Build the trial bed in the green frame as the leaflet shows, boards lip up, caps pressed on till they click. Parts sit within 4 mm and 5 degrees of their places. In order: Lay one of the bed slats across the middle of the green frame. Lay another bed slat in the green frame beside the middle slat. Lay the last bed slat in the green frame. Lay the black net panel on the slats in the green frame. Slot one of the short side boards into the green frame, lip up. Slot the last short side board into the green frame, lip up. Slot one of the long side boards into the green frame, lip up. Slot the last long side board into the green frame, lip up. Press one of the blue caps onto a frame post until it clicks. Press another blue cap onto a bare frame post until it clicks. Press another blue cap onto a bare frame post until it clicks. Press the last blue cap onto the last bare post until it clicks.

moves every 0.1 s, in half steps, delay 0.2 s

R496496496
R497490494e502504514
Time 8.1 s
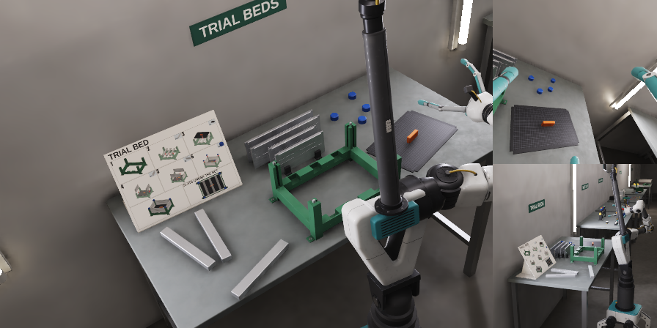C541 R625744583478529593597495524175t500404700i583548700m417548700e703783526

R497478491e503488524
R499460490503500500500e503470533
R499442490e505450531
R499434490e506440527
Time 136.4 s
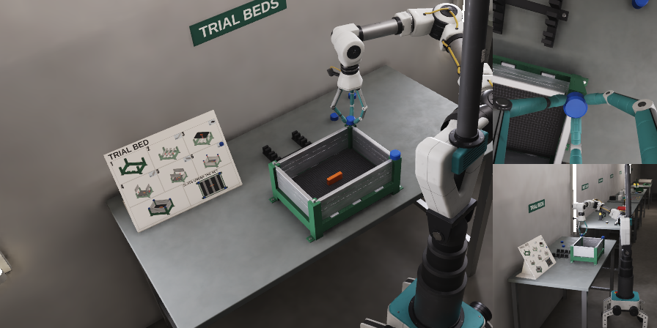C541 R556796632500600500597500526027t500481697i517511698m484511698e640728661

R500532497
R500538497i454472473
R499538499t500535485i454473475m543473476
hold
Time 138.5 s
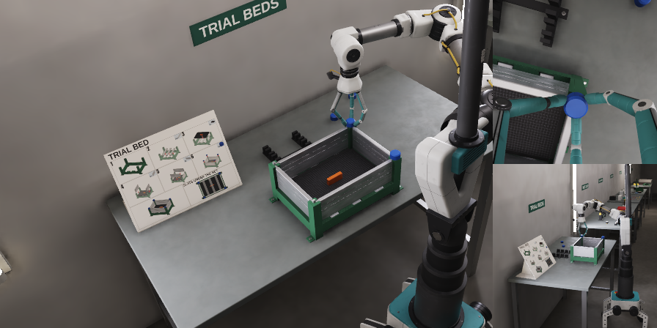C541 R556798632500600500596500527027t500481697i518511698m485511697e640728661

R500494497t500509497i487492496m512492496
Rt500499500i501500500m500500501
Rt500499500i501501500m499501500
Rt500499500i501501500m499501500
R500490497t500499500i501501500m499501499
R500468497503502503500t500494501i506503500m494503500
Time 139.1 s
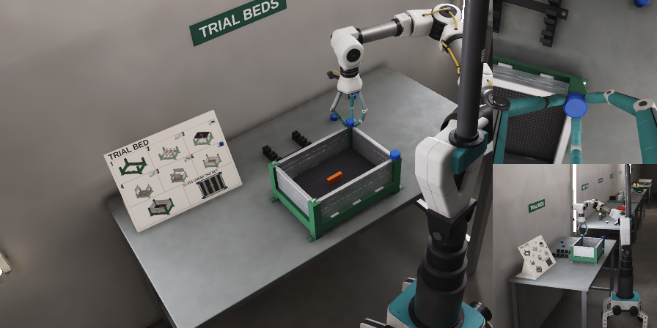C541 R556797632500600500596500527032t500479697i520512699m482513698e640727661

R500440500505502506500t500484502i511506500m488505501
R501420516514504515500t500480502i515508500m484508501
R499418537522508523500t500486501i512506500m487506501
R498448568529510531500m492504500
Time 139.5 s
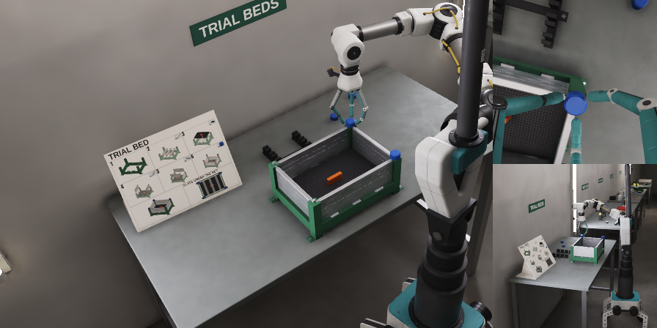C541 R556792632498600502597501526052t500467699i528517699m474517699e641725660

R494488593530512535500
R492528614528512534500m498500500
R488552626524514529500e572544513
R487566630518512522500e558548512
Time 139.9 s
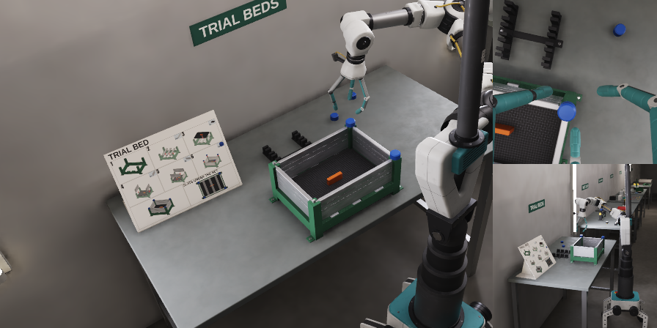C541 R555785643484597516597513522073t500457699i537521699m463522699e651724660

R485570631508512514500e538550511
R482570634498512504500e511548512
R481572638489512494500
R478574638479512484500
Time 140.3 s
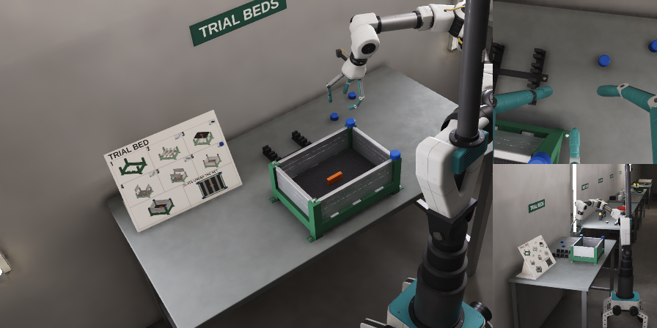C541 R552795664474593525596522517073t500457699i537521699m462521699e658731662

R477582634474512478500
R479594621471514472500
R481608603470512471500
R486610573474510472500
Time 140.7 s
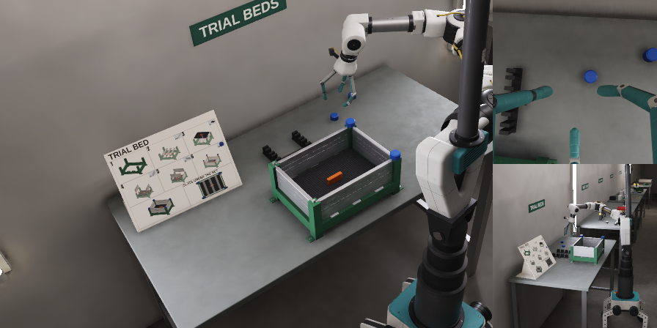C541 R550807685483597516598515508073t500457699i537521699m462521699e648738664

R490602545480508478500
R494570522488506487500
R500538508
hold
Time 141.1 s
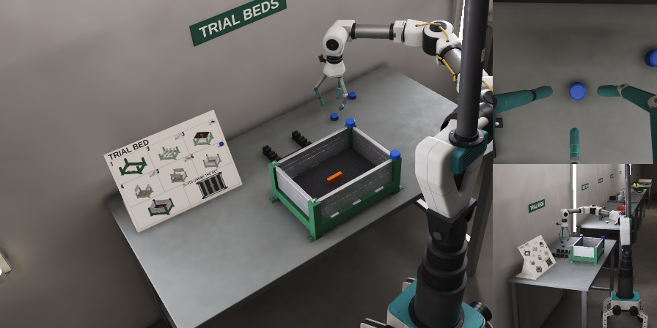C541 R548824696498600502600502502073t500457699i537521699m462521699e633746664

hold
hold
hold
R499518496t500503500i498499500m502499500
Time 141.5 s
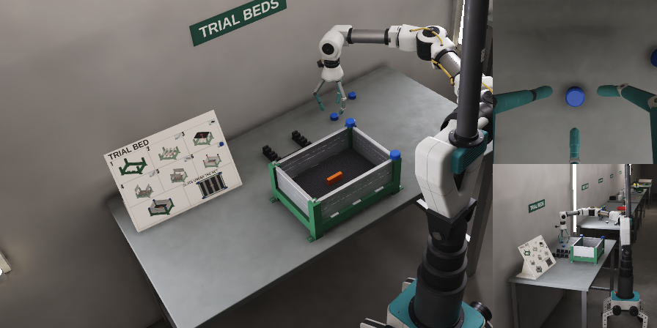C541 R549827697500600500600500501073t500457699i537521699m462521699e632747664

R500540494t500508500i493496500m507496500
R502558493t500512500i490494500m510494500
R502560496t500512500i490494500m510494500
R502544496t500511500i490494500m510494500
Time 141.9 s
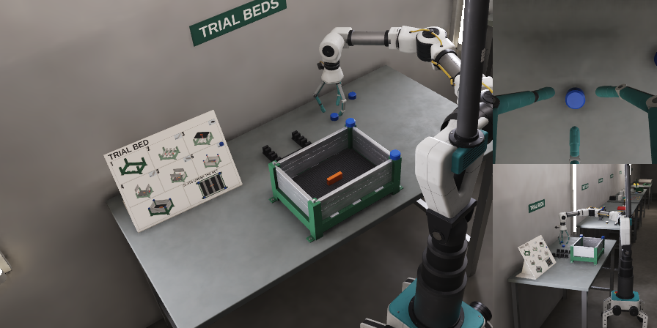C541 R549832696500600500600500501059t500465699i531518699m468518699e632750664

Rt500503499i496498499m504498499
Rt500515496i480489494m520489494
Rt500503500i497499500m503499500
Rt500501502i500500502m500500502
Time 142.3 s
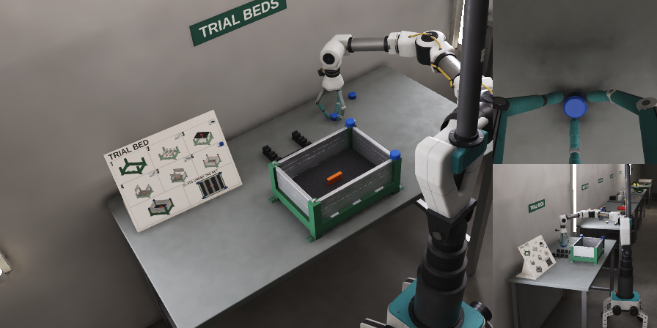C541 R549838696500600500600500501033t500477698i520511698m480511698e632752664

Rt500510497i485491495m515491495
R500498497499500499500t500526490i466480485m534480485
Rt500539482i452472473m547473473
R499492496t500537484m546474474
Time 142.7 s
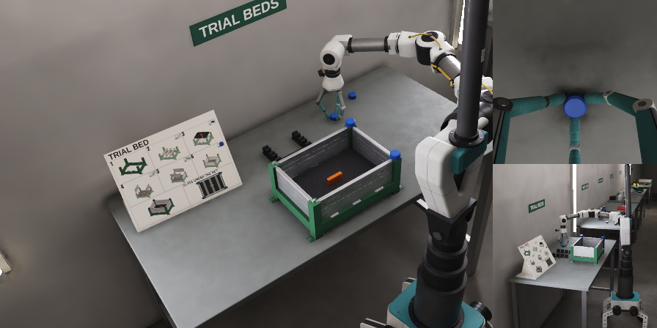C541 R549838696500600500600500501028t500480698i518511698m482510698e632753664

R497470494
R493442487t500535486i454470473m546473474
R481418465e493458496
R467408438
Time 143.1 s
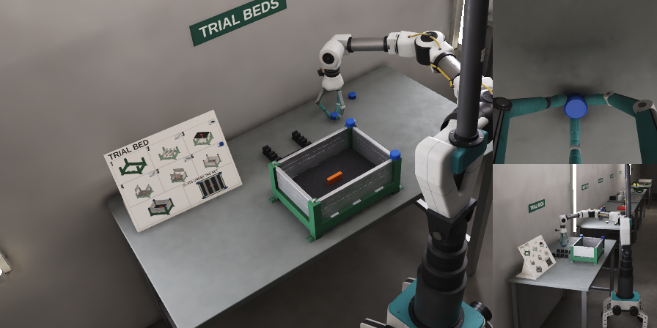C541 R548835696500600500600500501027t500481697i517512698m483510698e631751664

R449412410
R439424393
R432436383
R431444376
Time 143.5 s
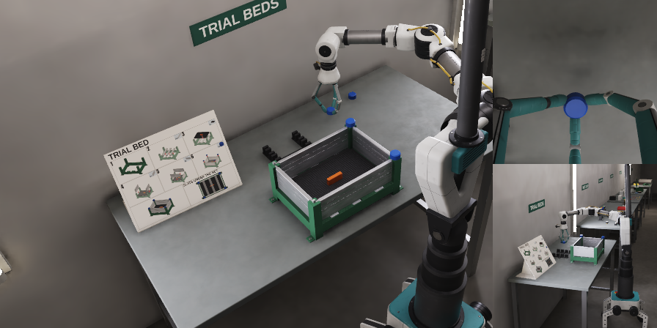C541 R542822685500600500600500501027t500481697i517512698m483510698e628744662

R428448373
R427452371
R427454371t500534486i454469473m547474474
R427454371
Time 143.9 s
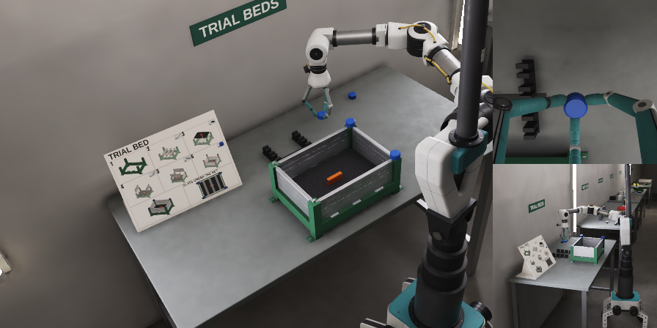C541 R531814667500600500600500501027t500481697i517512698m483510698e620739659

R427452371
R427452371e421472456
R428454373e420472452
R428454373e420472446
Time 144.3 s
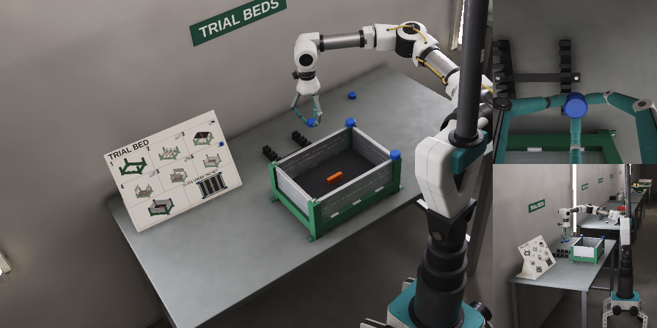C541 R520807648500600500600500501027t500481697i518511698m484511698e608736654

R428454373
R428454373
R427454371
R427454371
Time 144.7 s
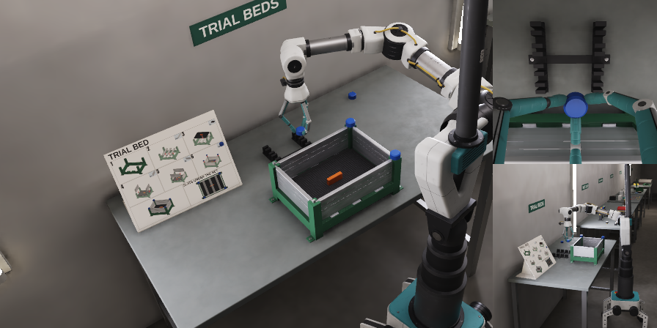C541 R508800629501600500600499501027t500481697i518511698m484511698e596731645

R427454371
R427456371
R428460370
R431470373
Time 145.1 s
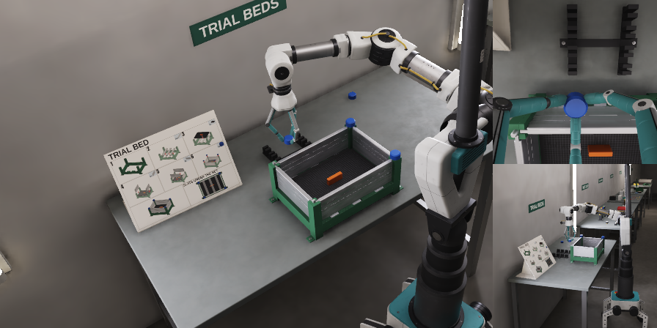C541 R497794610501600500600499501027t500481697i518511698m484511698e582728633

R440490392
R454510415
R471516448
R485512473i453470472m545473474
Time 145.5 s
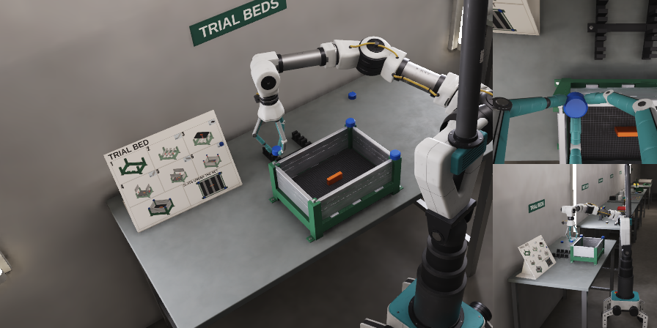C541 R487791593501600500600499501027t500481697i518511698m484511698e572727619

hold
hold
hold
hold
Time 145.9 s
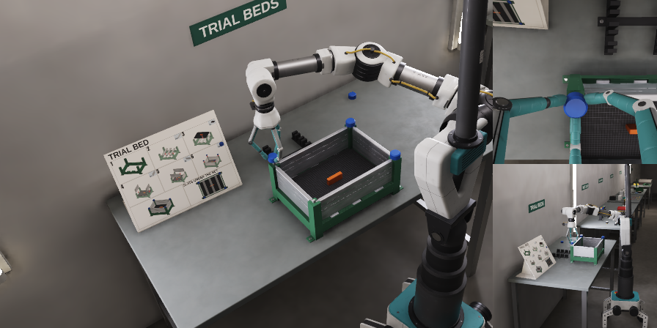C541 R485793590500600500600500501026t500481697i518511698m484510698e570728616

hold
hold
R501500499
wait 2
R503504497501500499500
R504508496503500497500
R504512496
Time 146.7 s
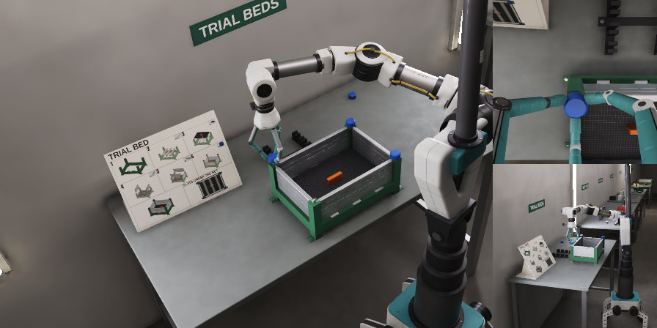C541 R485793590500600500600500501026t500481697i518511698m484510698e570729616

R503514497t500534487m545472474
R501518499501500499500
R501522499
R500526497
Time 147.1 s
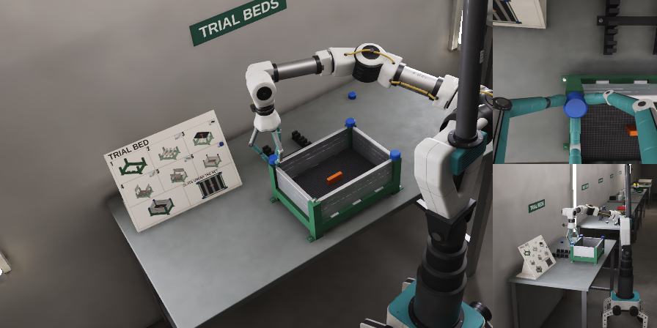C541 R485795590502600501600498501027t500481697i517510698m483510698e569730616

R500532497
R501534499
R501540499
R501540499t500537484i454473474m546474474
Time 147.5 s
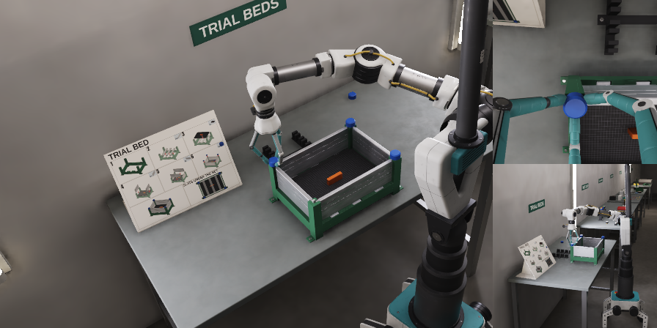C541 R485798590501600501600499501026t500480697i517510698m483509698e569731616

R500532497
R499522499
R499508499
R500500497
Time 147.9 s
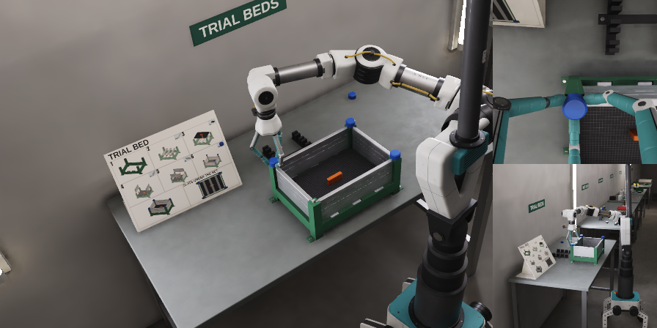C541 R485799590501600501600499500026t500481697i517510697m483509697e569732617

R501494499
R501492499
hold
R503494497
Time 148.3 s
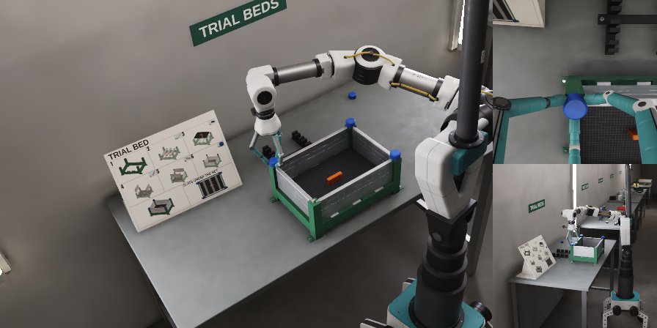C541 R485798590502600501600498501026t500481697i517511697m483509697e569731616

hold
hold
R501494499t500528490i464478483m536480483
R501492499t500510497i487492496m513493496
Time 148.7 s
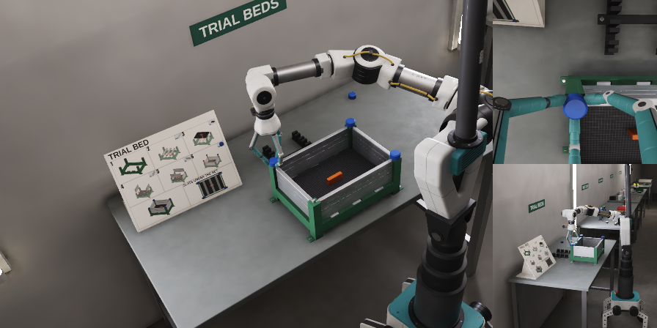C541 R485798590502600501600498501026t500481697i517511698m483509698e569731616

Rt500499500i501500500m499500500
Rt500499500i501500500m499500500
Rt500499500i501500500m499500500
R503492497t500499499i501501499m499500499
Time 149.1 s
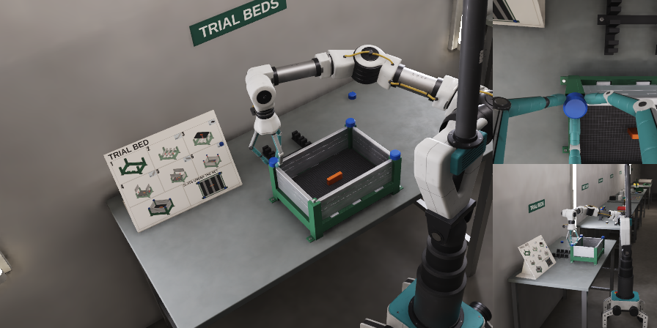C541 R485798590502600501600498501032t500478697i519512699m481511699e569731616

R504468499501500501500t500494500i506503500m495503500
R507444502504498504500t500484501i512506500m487508500
R519430521508496512500t500480502i516508501m484510501
R535434544512494516500t500486502
R555458577515492522500i507504501m494504501
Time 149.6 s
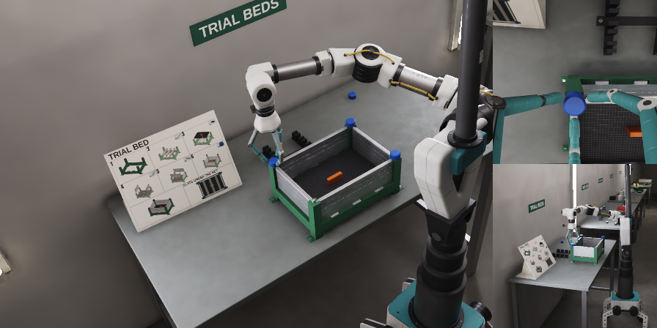C541 R485793590501600502600499501053t500466698i528516699m472516699e571727617

R571482603516490523500
R581506619516490520500e616478616
R586520625515490519500
R587530626515490516500
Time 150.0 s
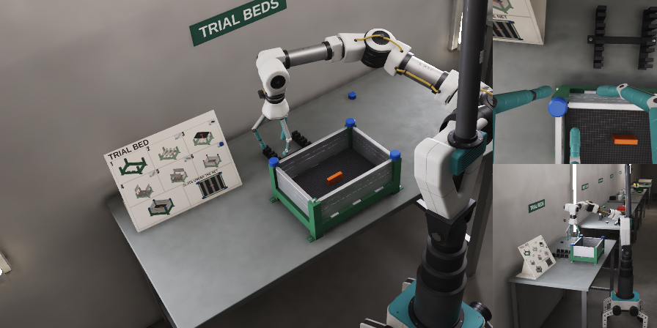C541 R492787602490599510599510506073t500457699i537522700m463522700e585721632

R586534625515490516500
R586536625515490516500
R583536625515490516500
R583538625516490515500
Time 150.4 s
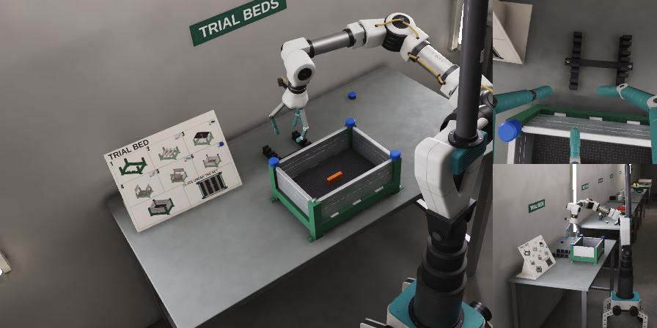C541 R505791623479596517598519512074t500457699i537522700m463522700e604721647

R583536625515490513500
R583536625514490512500e634530553
R583534628511490509500
R583534628510490505500
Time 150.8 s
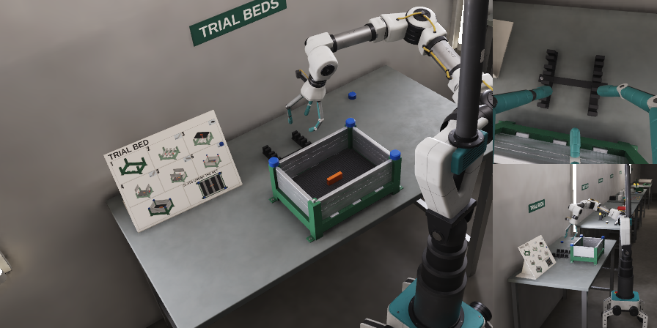C541 R517797643471593523595525519074t500457699i537522700m463522700e625725657

R580534627506490500500
R579534629503490494500
R579534629498492489500
R577534630495492486500
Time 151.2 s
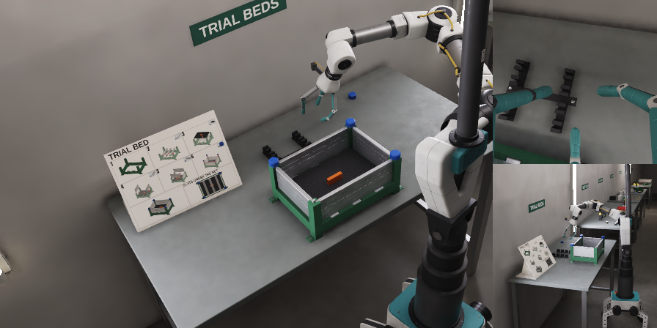C541 R530802663467591525593527525074t500457699i537522700m463522700e643731662

R577534630492492483500e551534510
R577534633489490480500e534532507
R577532633489490480500e521526505
R576532632489490480500
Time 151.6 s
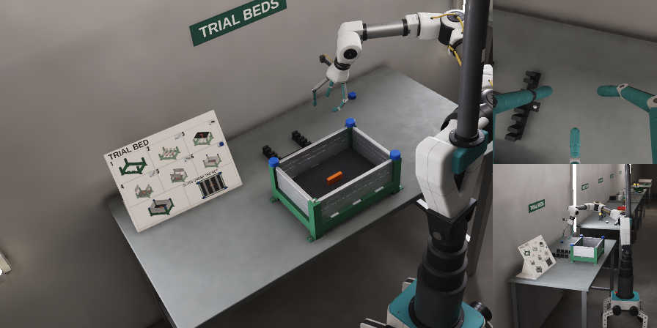C541 R542808682472594521593521529074t500457699i537522700m463522700e652737664

R577532633489490480500
R576530632489490480500
R577534630488490478500
R574538630488490478500
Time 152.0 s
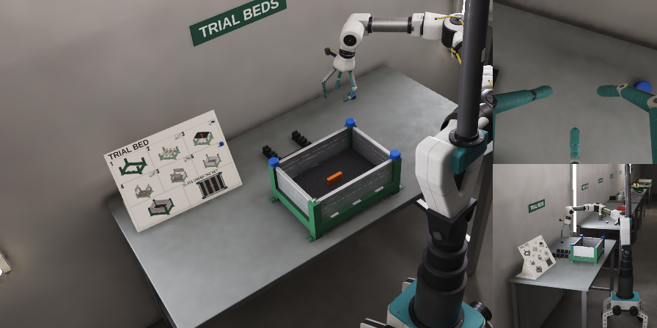C541 R555813703482597513594513533074t500457699i537522700m463522700e652741664

R572546624488490478500
R558554604487490480500
R545560581488492481500
R528546548492496486500
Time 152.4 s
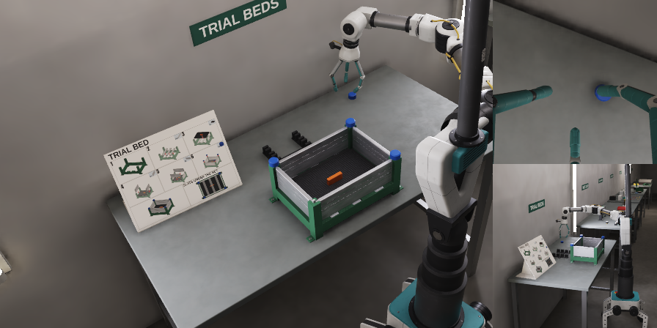C541 R567820722492600505593505537074t500457699i537522700m463522700e643746665

R516526523
hold
hold
hold
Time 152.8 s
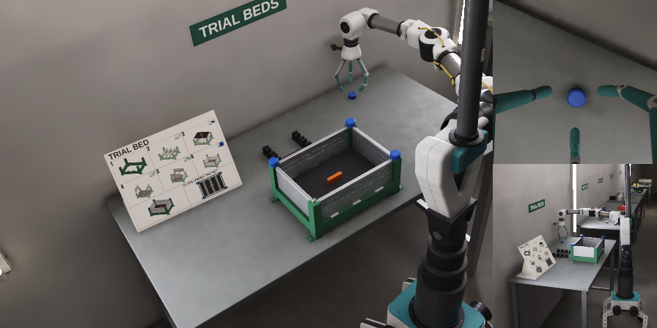C541 R572827730499600500592501539074t500457699i537522700m463522700e634750664

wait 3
R500496494
R499494493
hold
hold
